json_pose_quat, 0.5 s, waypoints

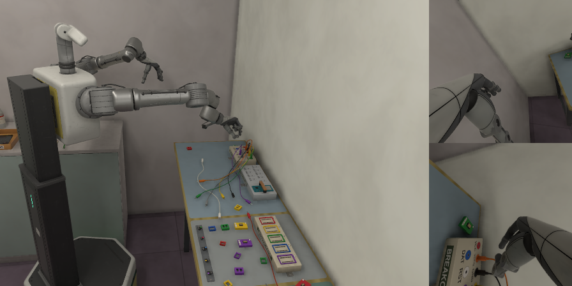R 843 -309 110, 27 -68 -69, 96 24 13, 4, tips 17 35 122, 19 65 123, 7 47 72, -11 46 63. L 636 225 334, 0 0 -100, -100 0 0, 104, tips 9 10 133, 25 -112 135, 7 -113 135, -11 -113 131. Base. Camera -528 -1481 901, 64 64 -42, 72 -69 5
{"right": {"position": [0.843, -0.309, 0.110], "rotation": [0.346, 0.585, 0.708, -0.191], "gripper": 0.004, "thumb": [0.017, 0.035, 0.122], "index": [0.019, 0.065, 0.123], "middle": [0.007, 0.047, 0.072], "ring": [-0.011, 0.046, 0.063]}, "left": {"position": [0.636, 0.225, 0.334], "rotation": [0.001, 0.707, -0.707, -0.001], "gripper": 0.104, "thumb": [0.009, 0.010, 0.133], "index": [0.025, -0.112, 0.135], "middle": [0.007, -0.113, 0.135], "ring": [-0.011, -0.113, 0.131]}, "base": [0.000, 0.000, 0.000]}

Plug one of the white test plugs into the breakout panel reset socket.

{"right": {"position": [0.764, -0.296, 0.139], "rotation": [0.219, 0.733, 0.642, -0.056], "gripper": 0.009, "thumb": [0.017, 0.032, 0.122], "index": [0.019, 0.069, 0.123], "middle": [0.006, 0.047, 0.080], "ring": [-0.011, 0.043, 0.071]}, "left": {"position": [0.636, 0.224, 0.334]}}
